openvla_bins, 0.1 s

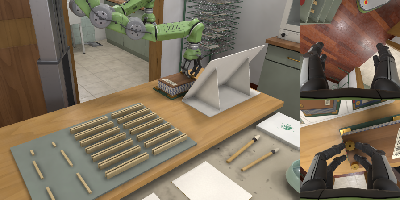R 225 -145 1430, -2 87 49, -90 20 -39, 21, tips 18 -18 146, 18 19 147, -18 17 147, -18 -17 146. L -12 -458 1809, -2 88 48, -96 -16 24, 126, tips 19 74 147, 18 -74 147, -18 -74 147, -18 74 147. Base. Camera 651, 2 -87 -49

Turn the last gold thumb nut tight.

128 129 128 128 134 131 42 128 122 128 128 135 128 128 126 128 128 132 128 128 128 128 128 128 128 255 128 128 128 128 128 128 128 128 128 128 128 128 128 128 128
